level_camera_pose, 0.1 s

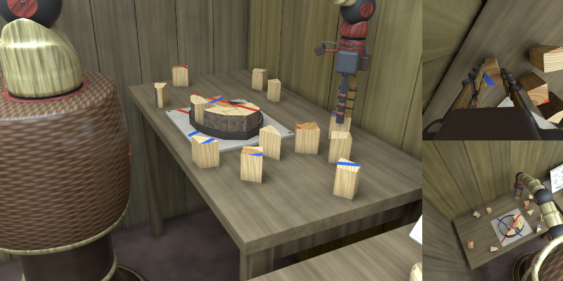R 354 419 1002, 0 100 0, -48 0 -88, 36. Base. Camera 497, -1 44 90, 100 1 0
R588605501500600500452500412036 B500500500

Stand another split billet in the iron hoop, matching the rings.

R588600501500600500452500412032
